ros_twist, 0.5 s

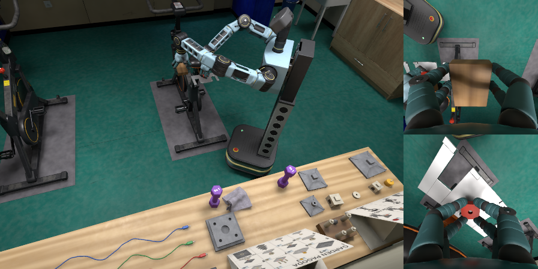R 508 8 79, 8 -10 -99, 13 99 -9, 9, tips 19 -13 130, 19 12 130, -19 12 130, -19 -13 130. L 612 201 230, 0 0 -100, 79 61 0, 64, tips 19 40 131, 19 -40 131, -19 -40 131, -19 40 131. Base. Camera 85 1414 1206, 18 -60 -78, -94 -34 4

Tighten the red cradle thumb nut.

right_twist: {linear: {x: -0.001, y: 0.002, z: 0.004}, angular: {x: -0.21, y: 0.13, z: 1.40}}
right_gripper: {position: 0.031}
right_thumb: {thumb_x: 0.000, thumb_y: -0.030, thumb_z: 0.005}
right_index: {index_x: 0.000, index_y: 0.039, index_z: 0.008}
right_middle: {middle_x: 0.000, middle_y: 0.036, middle_z: 0.007}
right_ring: {ring_x: 0.000, ring_y: -0.038, ring_z: 0.006}
left_twist: {linear: {x: 0.000, y: 0.000, z: 0.000}, angular: {x: 0.00, y: 0.00, z: 0.00}}
left_gripper: {position: 0.049}
left_thumb: {thumb_x: 0.000, thumb_y: 0.000, thumb_z: 0.000}
left_index: {index_x: 0.000, index_y: 0.000, index_z: 0.000}
left_middle: {middle_x: 0.002, middle_y: 0.000, middle_z: 0.000}
left_ring: {ring_x: 0.000, ring_y: 0.000, ring_z: 0.000}
cmd_vel: {linear: {x: 0.000, y: 0.000}, angular: {z: 0.000}}
